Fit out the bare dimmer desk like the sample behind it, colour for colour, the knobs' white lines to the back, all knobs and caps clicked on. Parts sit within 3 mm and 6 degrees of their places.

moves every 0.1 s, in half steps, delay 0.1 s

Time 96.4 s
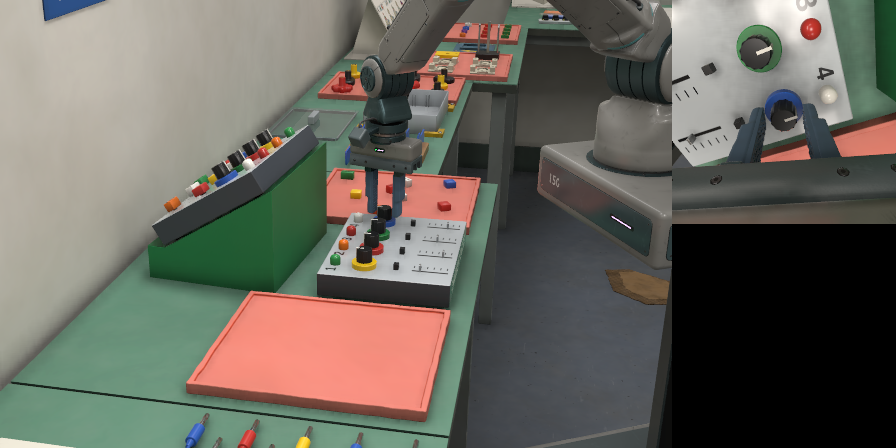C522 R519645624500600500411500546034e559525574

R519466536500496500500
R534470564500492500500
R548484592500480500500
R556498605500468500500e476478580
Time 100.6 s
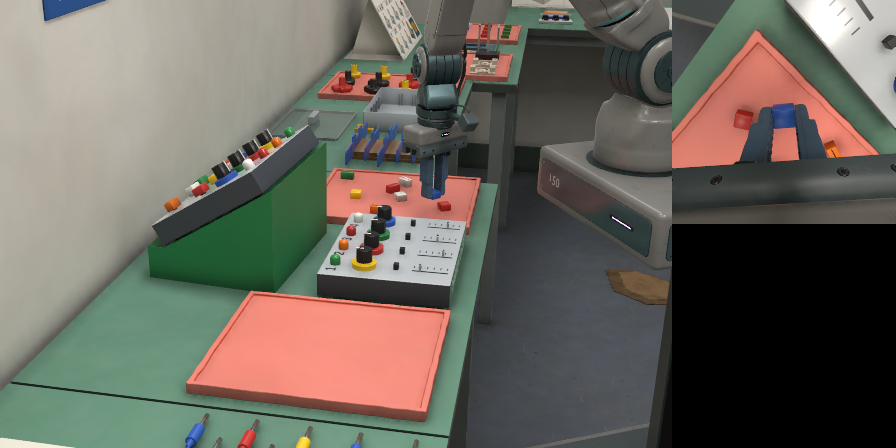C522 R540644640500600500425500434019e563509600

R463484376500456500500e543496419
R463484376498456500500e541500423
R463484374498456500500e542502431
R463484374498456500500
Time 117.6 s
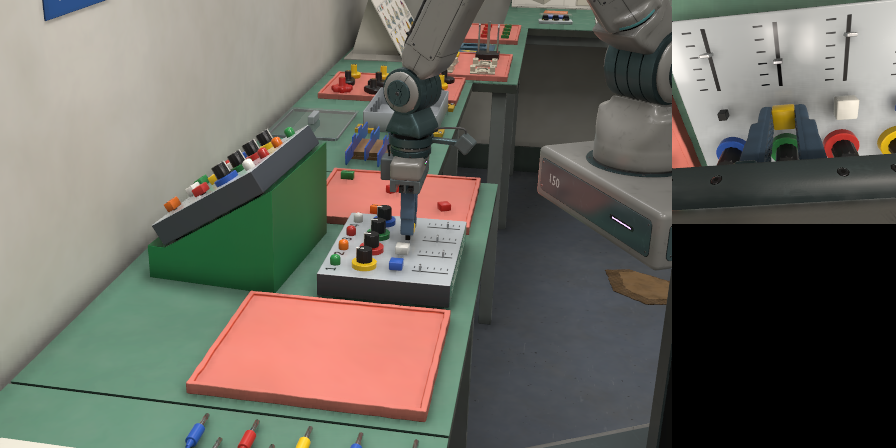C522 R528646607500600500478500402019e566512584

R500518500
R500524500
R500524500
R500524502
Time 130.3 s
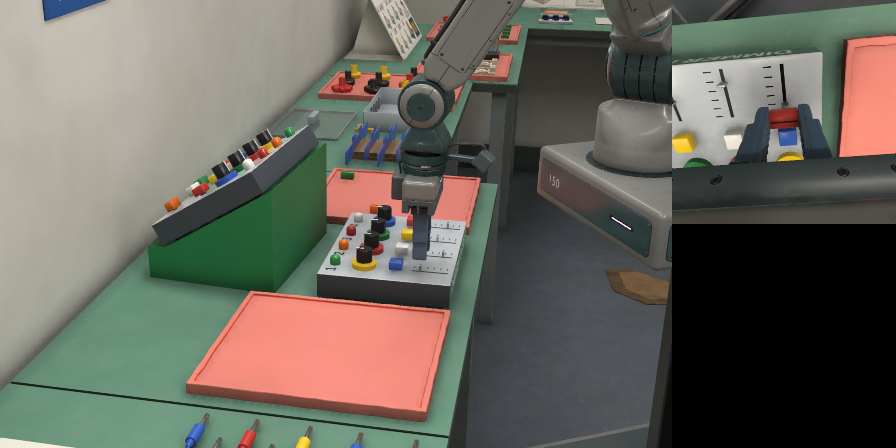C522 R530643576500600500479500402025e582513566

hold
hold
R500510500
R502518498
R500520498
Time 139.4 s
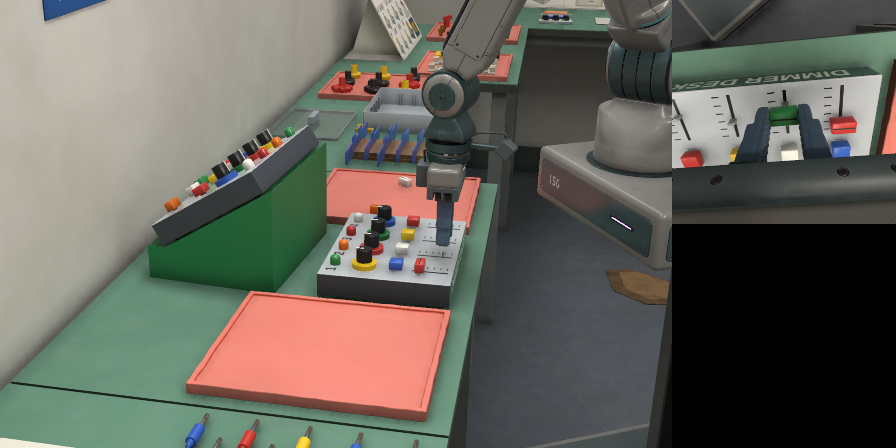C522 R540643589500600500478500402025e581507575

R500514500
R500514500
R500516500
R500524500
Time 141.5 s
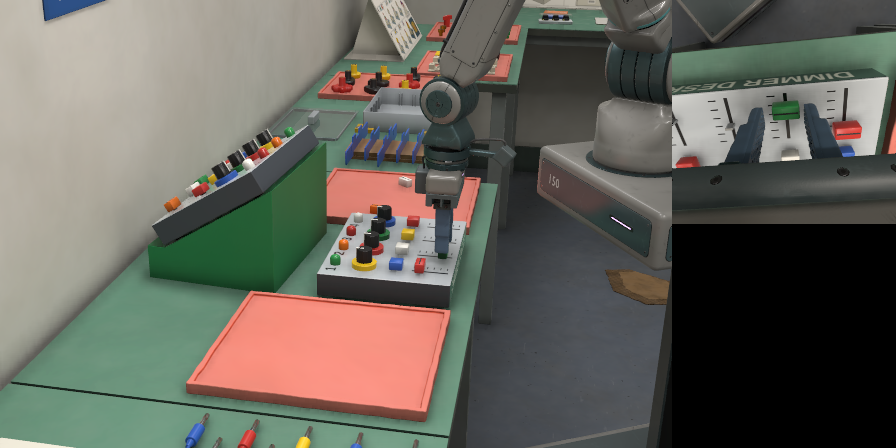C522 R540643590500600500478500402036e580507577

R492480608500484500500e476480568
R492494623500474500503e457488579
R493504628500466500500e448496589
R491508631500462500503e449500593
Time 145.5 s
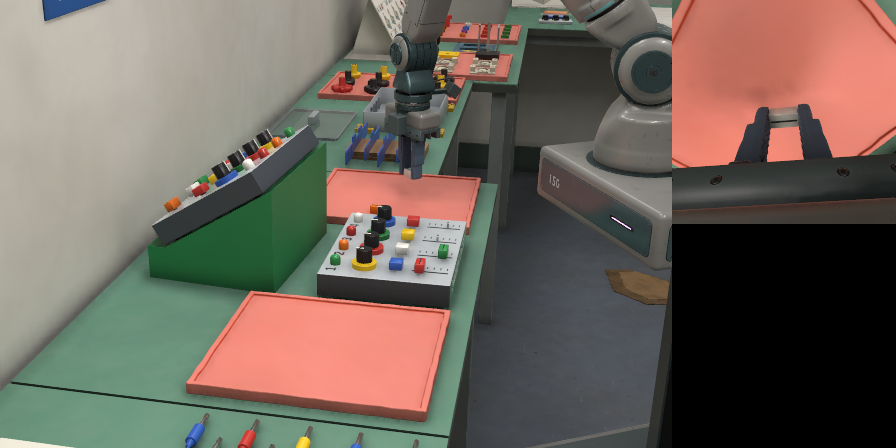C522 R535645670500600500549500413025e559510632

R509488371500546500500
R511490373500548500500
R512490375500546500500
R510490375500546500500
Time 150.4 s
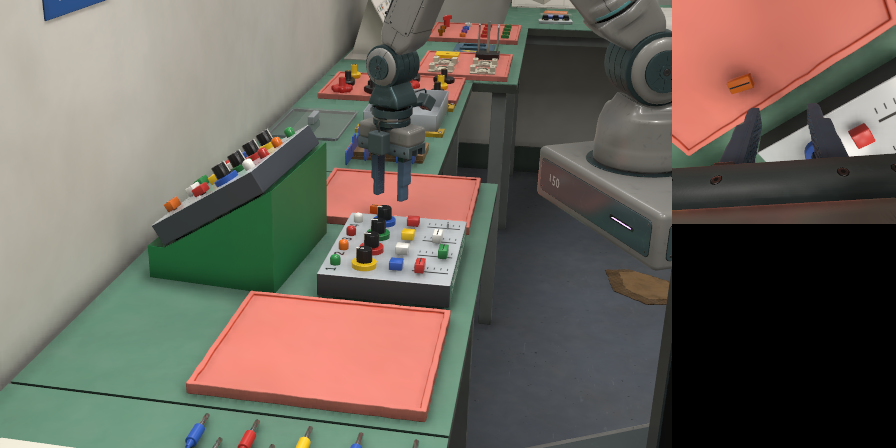C522 R522644645500600500578500438042e558510618

R482520539500486502500e479522534
R492514517500496502500
hold
R500502500500500500500
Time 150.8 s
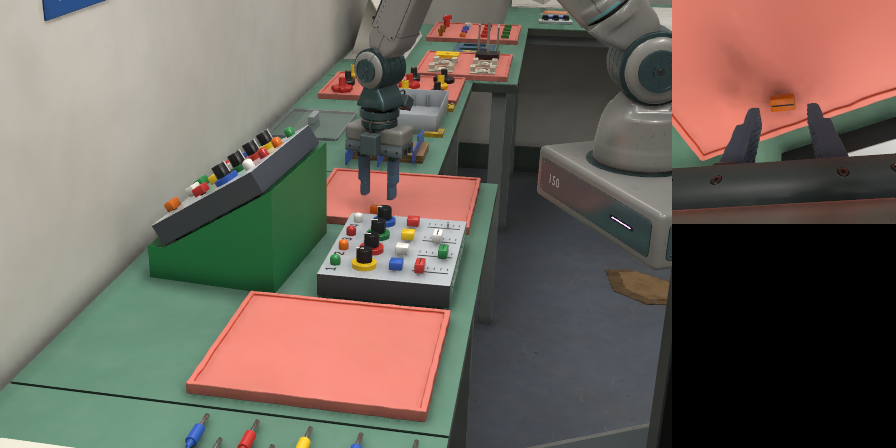C522 R518648654500600500587500451042e554514626

hold
hold
R500512500
R500526500500498500500
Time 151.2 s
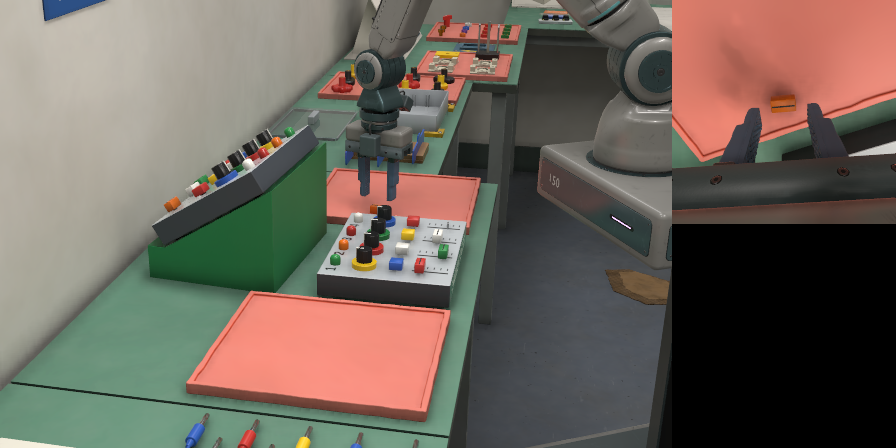C522 R518648654500600500587500451042e553515626

R500534500
R498532502
R500522502
R500512500500500500460
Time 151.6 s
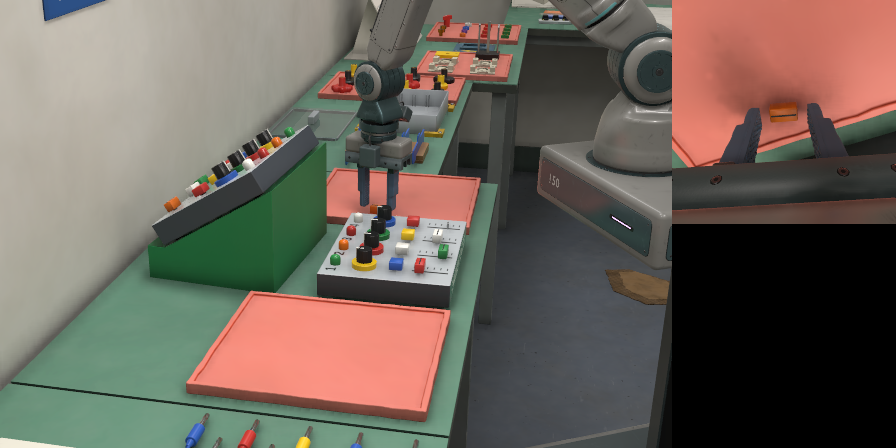C522 R518655654500600500588500452042e550519628

R500504500500500500460
R500502500500500500475
hold
R502500498
R502488498
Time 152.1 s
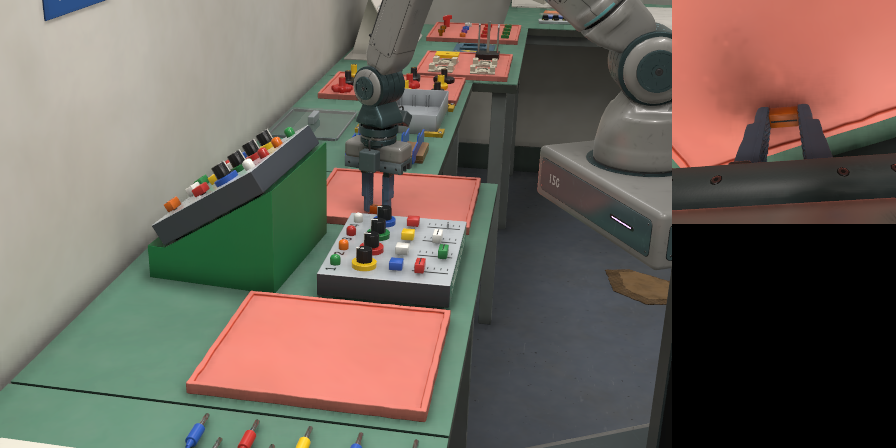C522 R518656654500600500588500452025e550519628

R507472491500502500500
R520456473500514500500
R535450452500528500500
R544460443500544500500
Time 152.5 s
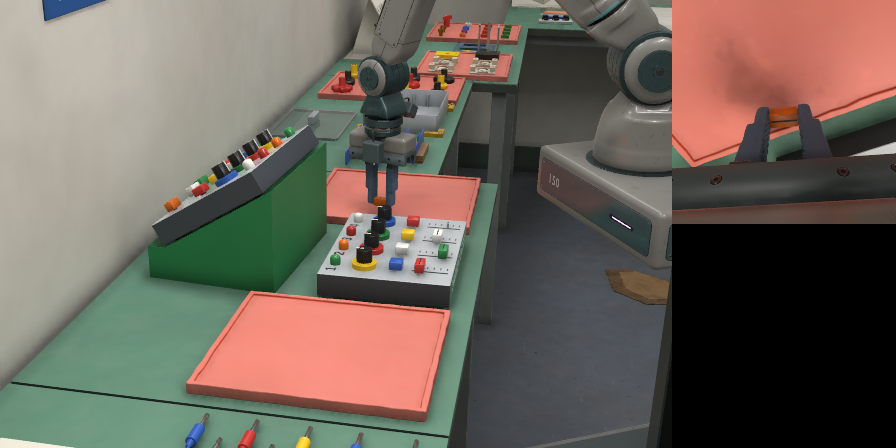C522 R521648649500600500583500444025e555513623

R542474445500558500500
R541484447500566500500e525482440
R539488448500568498500e525486440
R539488448500568498500e526486444
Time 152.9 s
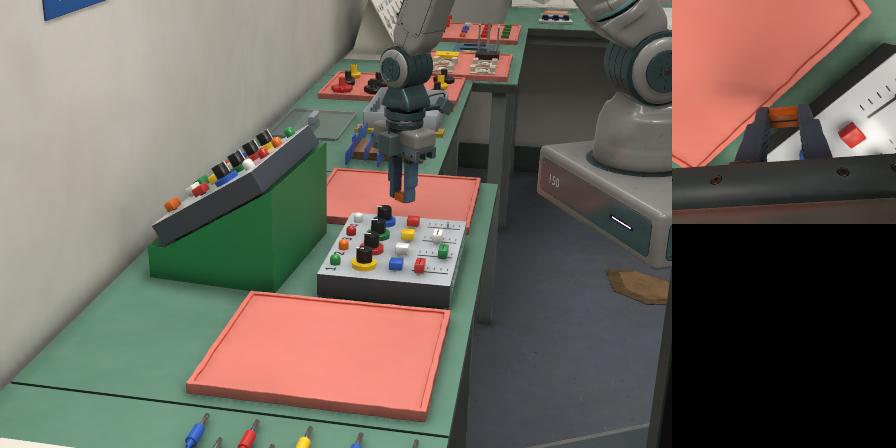C522 R530644638500600500552500415025e562508612

R539490450500568500500
R539490450500568500500
R541492449500566500500
R542494445500564500500
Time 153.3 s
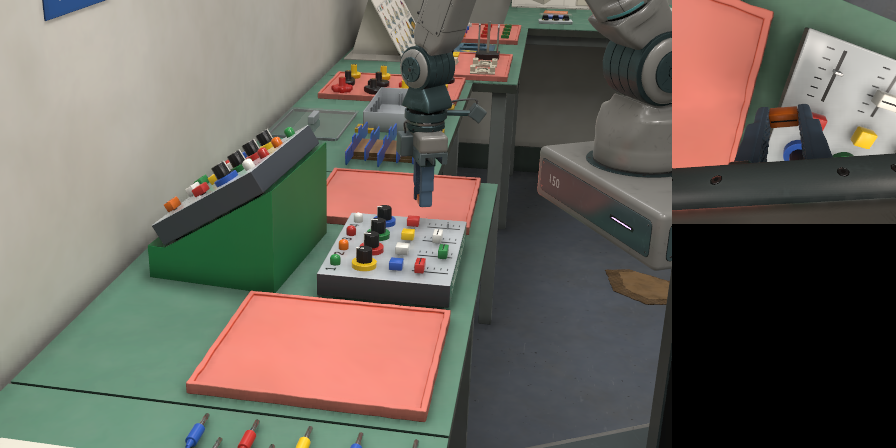C522 R537642628500600500507500400025e568505602

R542496445500558500500
R536504454500538498500
R524510468500518498500
hold
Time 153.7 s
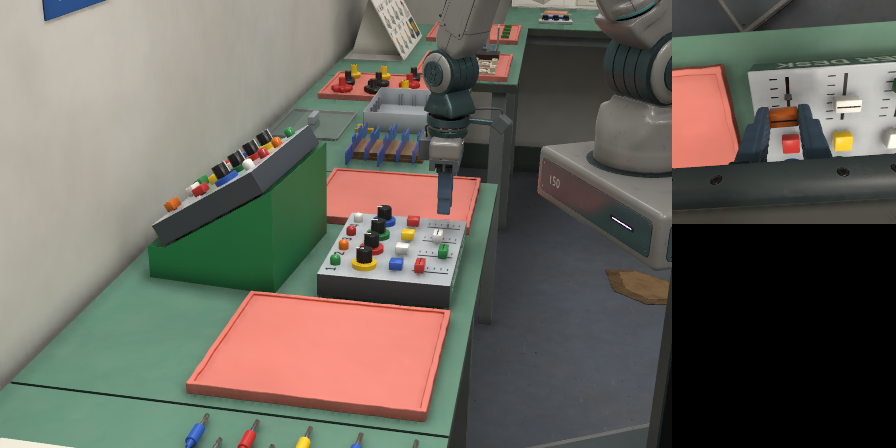C522 R544643618500600500479500402025e572503596

R503502495
hold
hold
hold
R500508502
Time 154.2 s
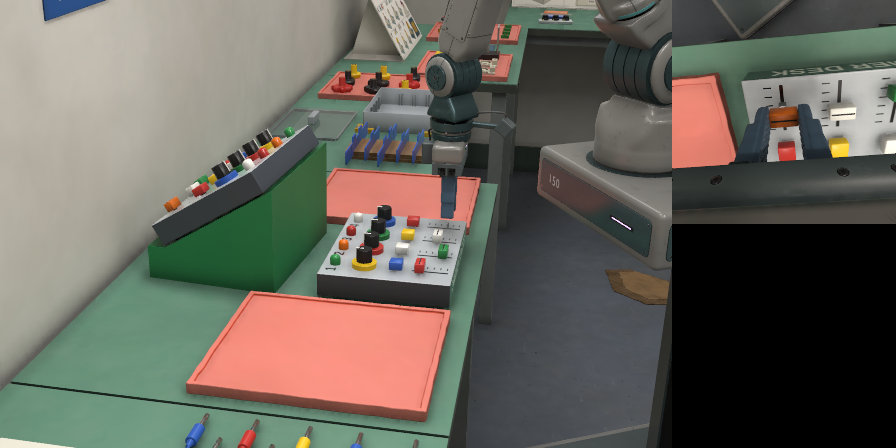C522 R545643618501600500478500402025e572503596

R503516504
R503518504
R500514502
R500512500500500502500e488508502
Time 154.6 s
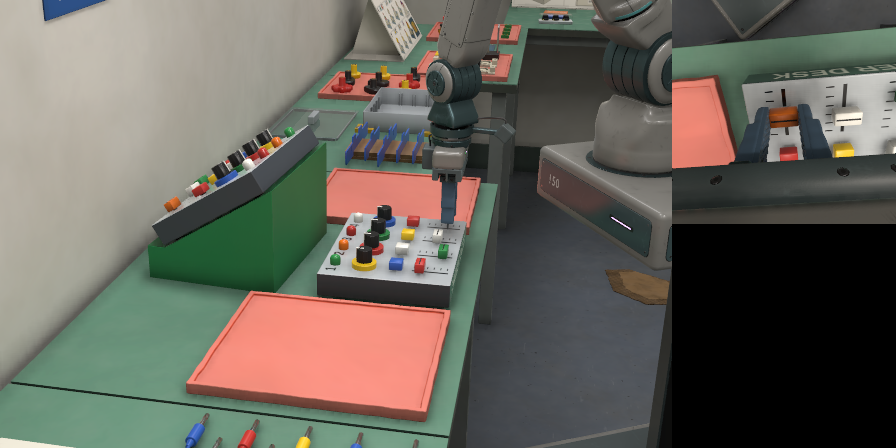C522 R545646618501600500478500402025e569505597

R500516500e484510504
R500524500e477514511
R500526500e473516520
R502522500e476514516
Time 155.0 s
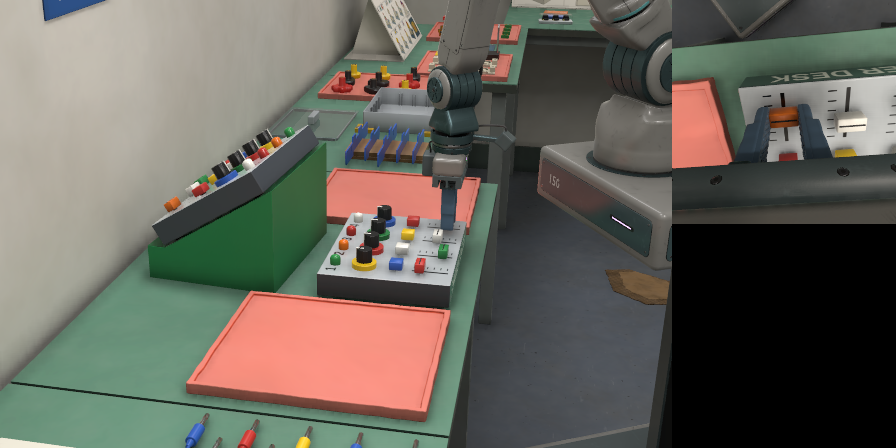C522 R545648618499600499478499402025e566506599

R502520500502500498500e481512509
R502508500e495508497
R502496500e506502489
R502494500e506500489
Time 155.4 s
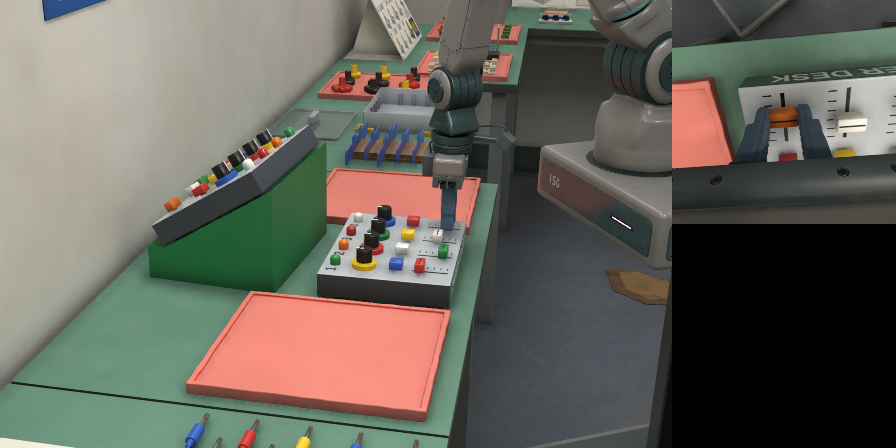C522 R545648618500600500479500402025e567506599

Re505498491
hold
hold
R502494500500500498511
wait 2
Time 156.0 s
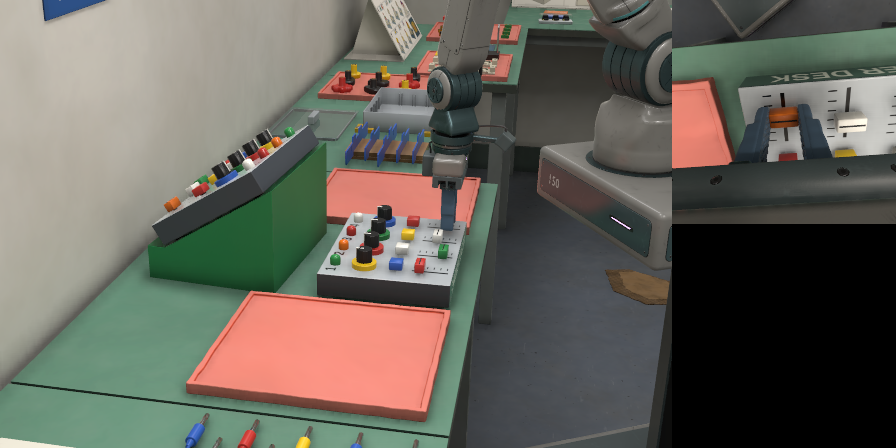C522 R545648618500600500478500402036e567506598

hold
R500494500500500500500
R500480500
R501452504500500500526
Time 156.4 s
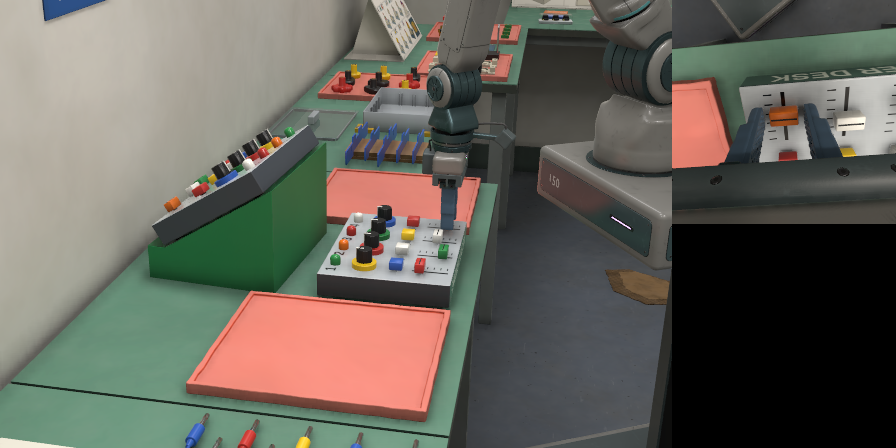C522 R545647618500600500478500402036e569505597

R499422508
R498406527500500500538
R498408555
R498422581500500500518
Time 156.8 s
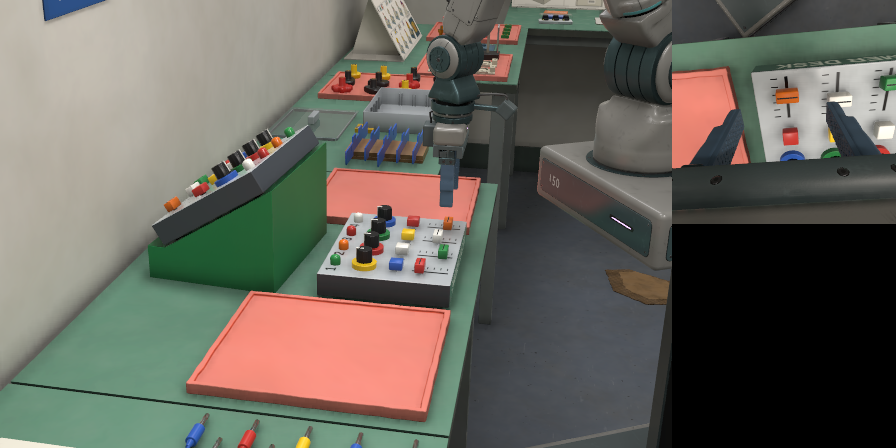C522 R545631622500600500479500402100e584496597

R498436593
R498452583e517486532
R499468561e507494517
R499484533
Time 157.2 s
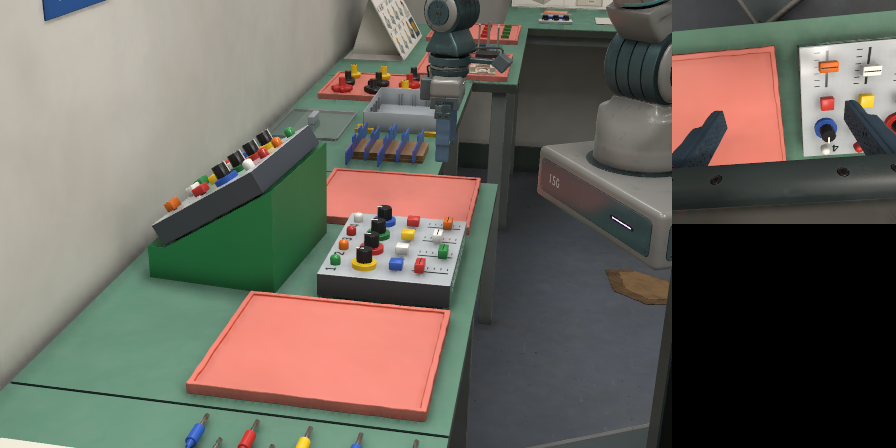C522 R545620637500600500479500402110e589493603

R500494512
hold
hold
hold
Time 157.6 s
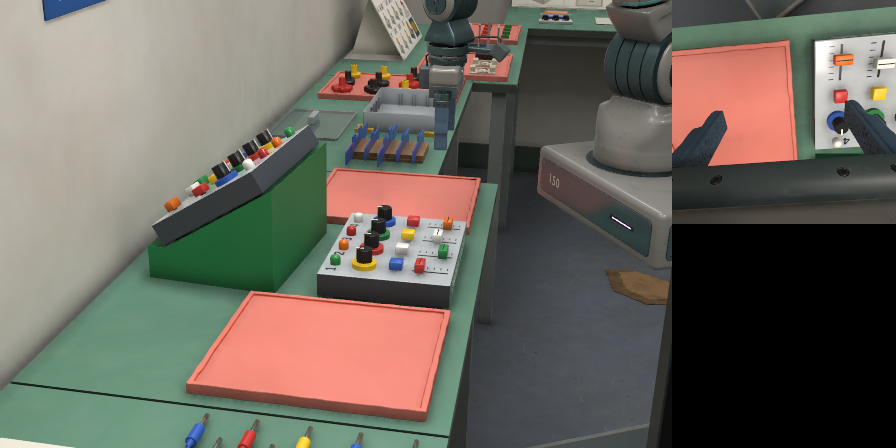C522 R545617641500600500479500402110e590492604

hold
hold
hold
hold
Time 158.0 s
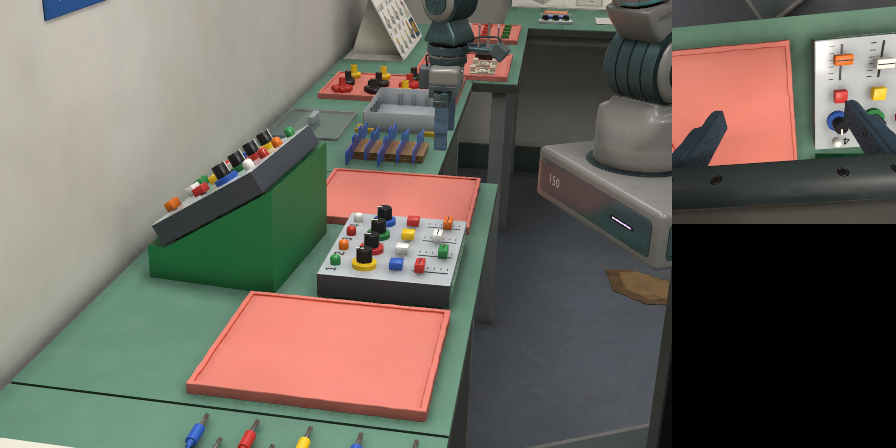C522 R545618641500600500479500402110e590492604

hold
hold
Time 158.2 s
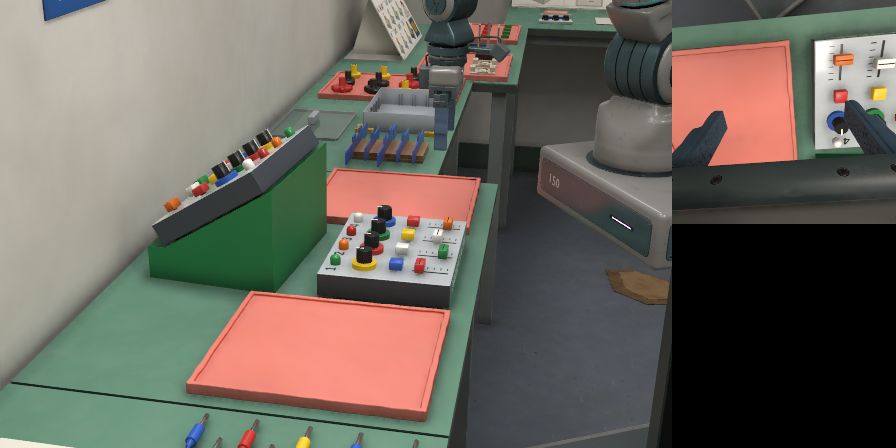C522 R545618641500600500479500402110e590492604

hold
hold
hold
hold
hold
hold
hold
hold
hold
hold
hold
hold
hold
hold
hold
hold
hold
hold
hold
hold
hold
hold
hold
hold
R500500502
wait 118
done
